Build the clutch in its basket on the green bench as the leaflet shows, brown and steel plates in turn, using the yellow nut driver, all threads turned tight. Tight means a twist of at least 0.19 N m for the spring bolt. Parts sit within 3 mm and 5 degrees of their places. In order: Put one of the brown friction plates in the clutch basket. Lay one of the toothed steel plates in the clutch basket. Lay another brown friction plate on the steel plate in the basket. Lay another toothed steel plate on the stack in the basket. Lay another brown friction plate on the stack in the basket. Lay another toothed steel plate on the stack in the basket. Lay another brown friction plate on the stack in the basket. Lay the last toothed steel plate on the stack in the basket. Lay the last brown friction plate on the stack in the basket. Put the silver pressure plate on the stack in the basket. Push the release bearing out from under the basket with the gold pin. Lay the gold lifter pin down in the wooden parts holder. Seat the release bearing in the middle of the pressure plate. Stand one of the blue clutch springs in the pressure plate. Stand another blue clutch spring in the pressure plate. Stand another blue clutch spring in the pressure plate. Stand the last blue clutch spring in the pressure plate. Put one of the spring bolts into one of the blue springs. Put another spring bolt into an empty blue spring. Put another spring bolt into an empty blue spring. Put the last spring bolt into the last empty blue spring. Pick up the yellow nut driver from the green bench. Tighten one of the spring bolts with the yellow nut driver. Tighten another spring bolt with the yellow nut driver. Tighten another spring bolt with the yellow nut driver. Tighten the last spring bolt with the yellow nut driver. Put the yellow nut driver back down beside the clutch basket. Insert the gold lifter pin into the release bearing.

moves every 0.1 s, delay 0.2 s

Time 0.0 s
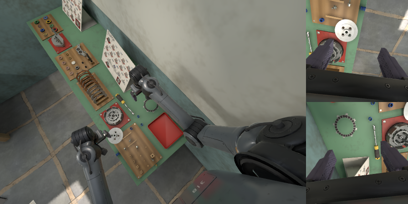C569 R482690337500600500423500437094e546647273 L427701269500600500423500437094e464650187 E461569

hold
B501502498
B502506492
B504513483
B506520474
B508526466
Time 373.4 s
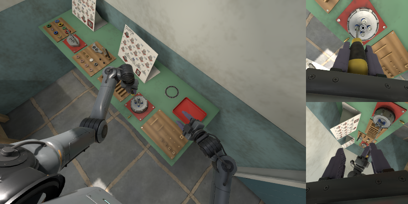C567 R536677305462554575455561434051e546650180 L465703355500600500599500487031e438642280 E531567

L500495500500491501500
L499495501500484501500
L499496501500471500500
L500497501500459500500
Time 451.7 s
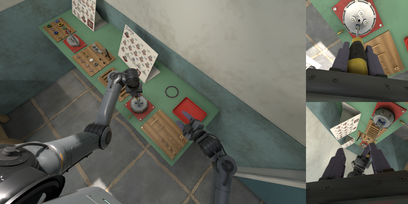C567 R536677305462554575455561434051e546650180 L472702348499600499600501505032e443644274 E531567

L501496501500471500500
L501498500500458500500
L500499500500450500500
L500499501500446500500
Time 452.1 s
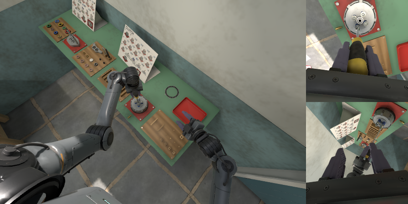C567 R536677305462554575455561434051e546650180 L472701349500600498592501539032e444645271 E531567

L500499501500445500500
L501499501500445500500
L500500501500444500500
L499499501500444500500
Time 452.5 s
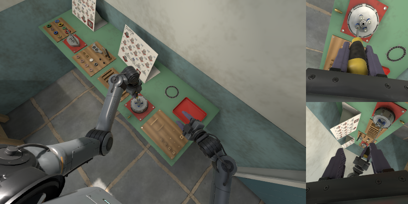C567 R536677305462554575455561434051e546650180 L472700349501600498534501594032e443646267 E531567

L499499501500445500500
L499499500500445500500
L499499500500445500500
L500499500500445500500
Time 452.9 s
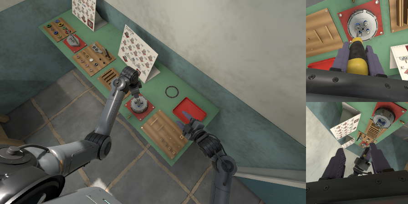C567 R536677305462554575455561434051e546650180 L472700349502600500452501588032e441647264 E531567

L500500500500444500500
L499500501500444500500
L498499501500444500500
L499499500500444500500
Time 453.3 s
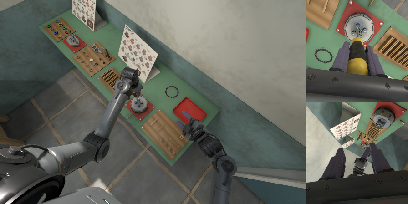C567 R536677305462554575455561434051e546650180 L471700349502600501402502521032e439648264 E531567

L500499499500444500500
L500499499500445500500
L500499500500445500500
L500499500500444500500
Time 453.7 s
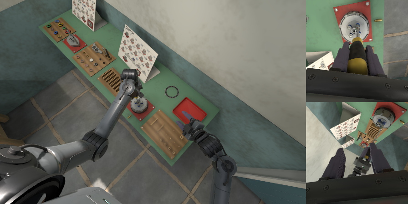C567 R536677305462554575455561434051e546650180 L471700349500600502420502440032e438647266 E531567

L500499499500444500500
L500499499500444499500
L500500499499444499500
L501499500499444500500
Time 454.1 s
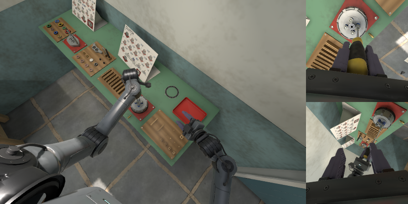C567 R536677305462554575455561434051e546650180 L471700349499600502493502400032e438646270 E531567

L501499500500445501500e502495513
L500499500500445501500e500498506
L500500499500444500500e500499503
L501499500500445500500e501499502
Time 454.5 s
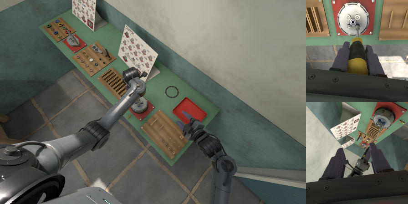C567 R536677305462554575455561434051e546650180 L471700349498600501570502429032e439644275 E531567

L502499501500450500500
L501501501500458500500e504499503
L500502500500475500500
L500503499
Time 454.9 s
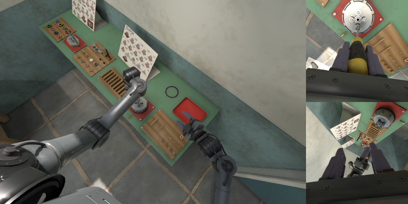C567 R536677305462554575455561434051e546651180 L472700349498600499600502500032e441643276 E531567

L500502500
hold
hold
hold
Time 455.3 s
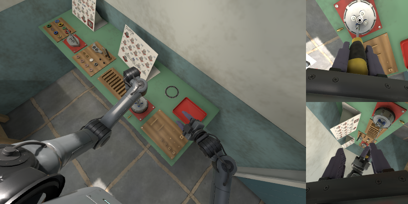C567 R536677305462554575455561434051e546650180 L472701349498600499599502514032e441643276 E531567

hold
L500500500
L500501500
L500503500
L500504500
L500504499
L500503499
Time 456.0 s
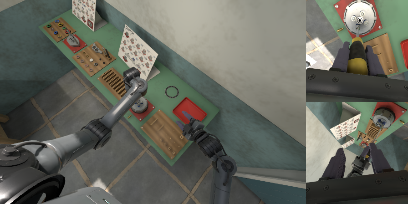C567 R536677305462554575455561434051e546650180 L472702349499600499599502514032e442643275 E531567

L500502500
hold
hold
hold
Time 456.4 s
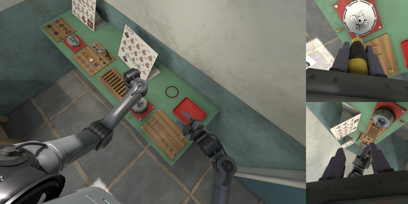C567 R536677305462554575455561434051e546650180 L472703348499600499599502513032e443644275 E531567

L499499500500512500500
L499499500500526500500
L499500500500540500500
L499500500500551500500
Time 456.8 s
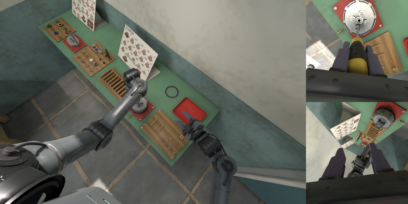C567 R536677305462554575455561434051e546650180 L471703348499600499600501494032e442644273 E531567

L499500500500556500500
L499500500500557500500
L499500501500557500500
L499500501500557500500
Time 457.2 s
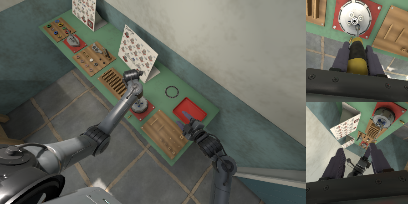C567 R536677305462554575455561434051e546650180 L471703349499600501564501423032e440646268 E531567

L500500501500557501500
L500500501501557501500
L499500501500557500500
L500500501500556500500
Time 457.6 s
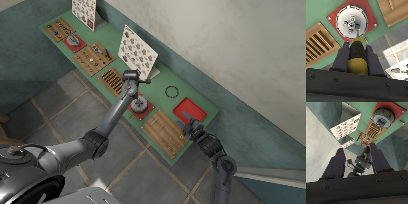C567 R536677305462554575455561434051e546650180 L471703349499600502482502402032e438648265 E531567

L501500501501556500500
L501500501501557500500
L501500501500557500500
L501500501500557500500
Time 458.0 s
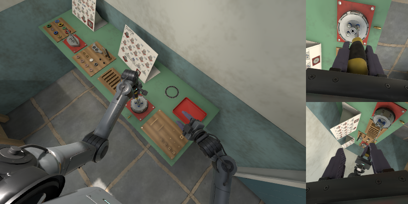C567 R536677305462554575455561434051e546650180 L471703349501600502413502450032e439648263 E531567

L501500500500557500500
L501500500501557500500
L501500500500556500500
L501500500500556500500
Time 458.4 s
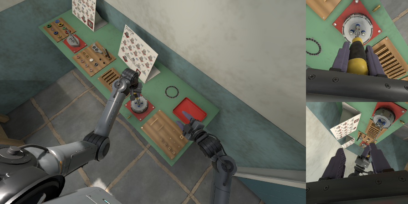C567 R536677305462554575455561434051e546650180 L472703349502600500406502534032e441647265 E531567

L501500499500557500500e504496513
L501500499500557499500
L501500499500557500500
L501500499500557500500
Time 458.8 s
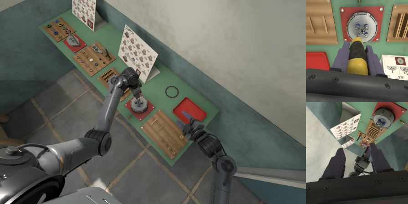C567 R536677305462554575455561434051e546650180 L472703349502600499465502594032e443646270 E531567

L500500499500556500500
L500500499500557500500e500497508
L500500499500557500500e499499502
L499500499500557500500e499500501
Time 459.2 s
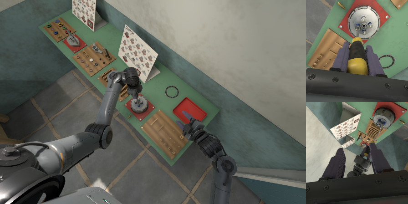C567 R536677305462554575455561434051e546650180 L472703349500600498549502587032e443643275 E531567

L499500499500557499500e499501500
L499500499500554500500e499501499
L500500499500542500500e499502499
L499500500500529500500
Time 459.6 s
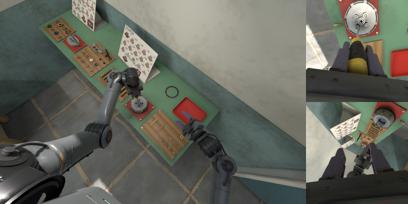C567 R536677305462554575455561434051e546650180 L472703348499600499598501520032e442644275 E531567

L500500500500515500500
L500500500
hold
hold
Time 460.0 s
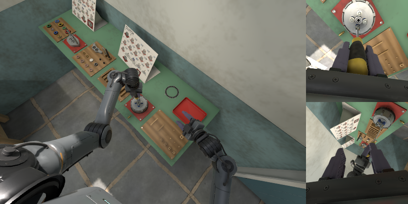C567 R536677305462554575455561434051e546650180 L472703348499600499600501493032e442643275 E531567

L500499500500498500500
L500497500500496500500
L500495500499491500500
L500495501499484500500
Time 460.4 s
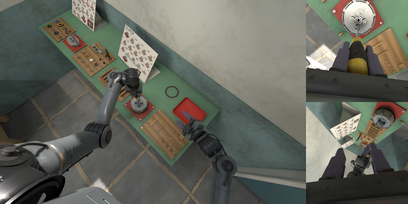C567 R536677305462554575455561434051e546650180 L471702348499600499600501496032e443644275 E531567

L501497500500471500500
L501498500500459500500
L501499500500450500500
L501498501500446501500
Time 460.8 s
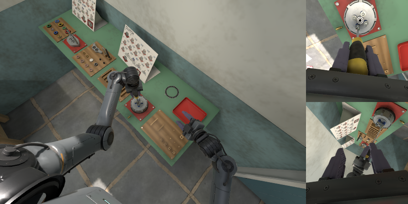C567 R536677305462554575455561434051e546650180 L472701348500600498593501538032e445644272 E531567

L500499501500444501500
L500500501500445500500
L500499501500445500500
L500499501500444500500
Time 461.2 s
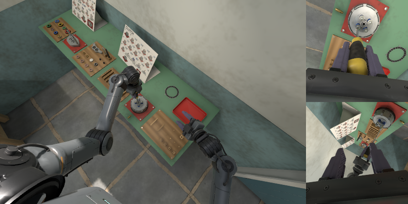C567 R536677305462554575455561434051e546650180 L472701349501600498534502594032e443646268 E531567

L500499501500444500500
L499499501500444500500
L499499501500444500500
L499499501500445500500
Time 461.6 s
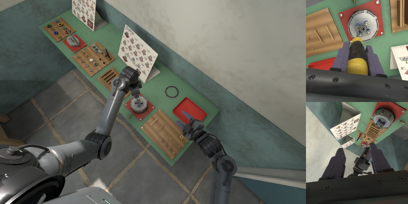C567 R536677305462554575455561434051e546650180 L472700349503600499450502587032e442647265 E531567

L499499500500445500500
L499500500500445500500
L499500500500444500500
L499499500500444500500
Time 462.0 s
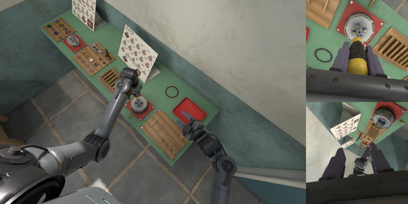C567 R536677305462554575455561434051e546650180 L471700349503600501402502521032e440648263 E531567

L499499500499444500500
L500499500499444500500
L500499500500444500500
L499499499500445500500
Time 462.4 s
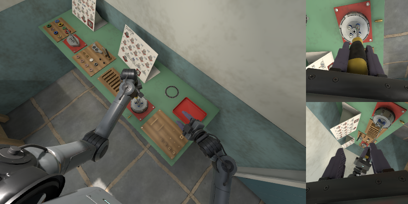C567 R536677305462554575455561434051e546650180 L471700349501600502421502439032e439647265 E531567

L499500499499445500500
L500499499499444500500
L501498499500444501500
L501499499500444501500
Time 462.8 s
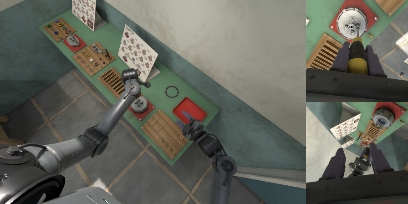C567 R536677305462554575455561434051e546650180 L471700349500600502493502400032e439646270 E531567

L501500500500444500500
L501499500500444500500e502497508
L501499500499444500500e500499504
L500500500499446500500e500499502
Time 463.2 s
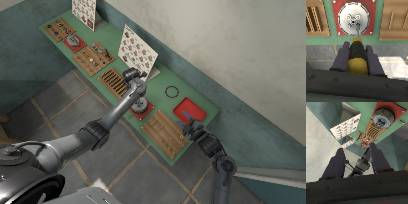C567 R536677305462554575455561434051e546650180 L471700349498600501571502430032e439644275 E531567

L501500500500450500500
L501500500500458500500e503499502
L501502500500476500500
L500504499500492500500
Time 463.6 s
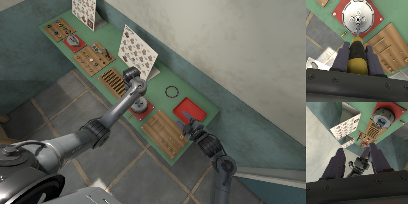C567 R536677305462554575455561434051e546650180 L472700349499600499600501497032e440643276 E531567

hold
hold
hold
hold
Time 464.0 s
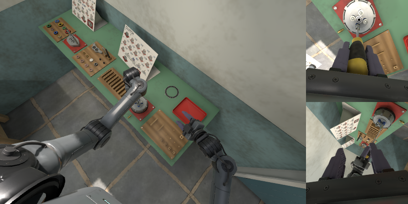C567 R536677305462554575455561434051e546650180 L472701348499600499600501504032e441644275 E531567

hold
L499500500
L499501500
L500502500
L500503500
L500505500
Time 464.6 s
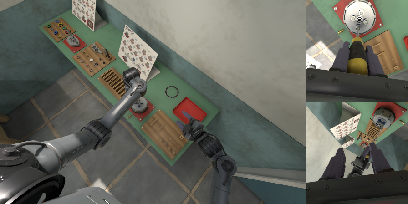C567 R536677305462554575455561434051e546650180 L471701348498600499600502504032e441644275 E531567

L500505499
hold
L500501500
hold
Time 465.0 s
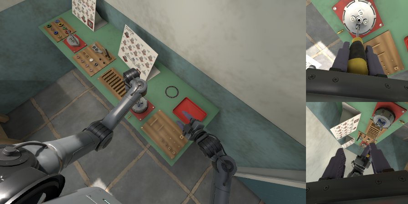C567 R536677305462554575455561434051e546650180 L472703348499600499600501504032e443644274 E531567

hold
hold
L499499500500512500500
L499499500500526500500
L498500500500540500500
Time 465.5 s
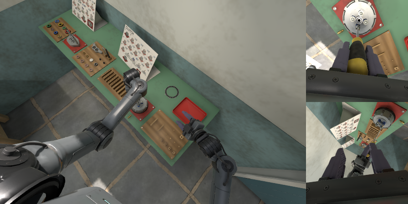C567 R536677305462554575455561434051e546650180 L472703348499600499600501502032e443644274 E531567

L499500500500551501500
L499500500500556501500
L498500501500557501500
L498500501500557500500
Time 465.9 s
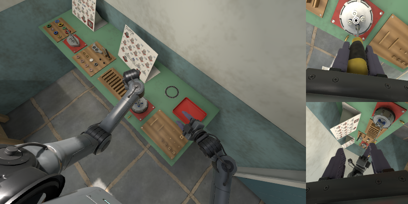C567 R536677305462554575455561434051e546650180 L471703348498600500580501440032e440646269 E531567

L498500501500557500500
L499500501500557501500
L500500501500557501500
L500500501500557500500
